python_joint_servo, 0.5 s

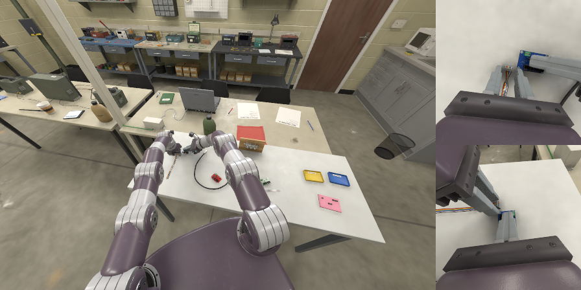R joints 4 81 6 50 81 48 49, 679 -69 21, 43 71 -57, 88 -47 8, 0. L joints -16 97 -17 32 5 52 163, 672 -9 16, 24 -14 -96, -51 -86 0, 30. Torso joints 762. Base. Camera 10 -30 776, 62 -25 -75, -38 -92 0
right.servo_j([0.072, 1.421, 0.107, 0.865, 1.418, 0.839, 0.861])
right.gripper.move(0.000)
left.servo_j([-0.288, 1.687, -0.292, 0.565, 0.087, 0.908, 2.852])
left.gripper.move(0.030)
torso.move(0.762)
base.move(0.000, 0.000, 0.000)

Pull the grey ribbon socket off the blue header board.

right.servo_j([0.072, 1.294, 0.142, 0.980, 1.407, 0.824, 0.876])
left.servo_j([-0.279, 1.442, -0.295, 0.979, 0.152, 0.672, 2.786])
